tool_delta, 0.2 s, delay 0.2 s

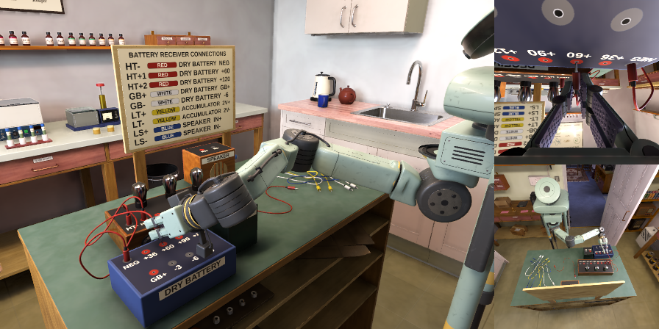R -191 370 611, -67 52 52, -62 -1 -79, 10. Base. Camera 482, 0 35 94, 100 -1 0

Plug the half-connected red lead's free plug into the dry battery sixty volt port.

R505500492501512499498 B500500500
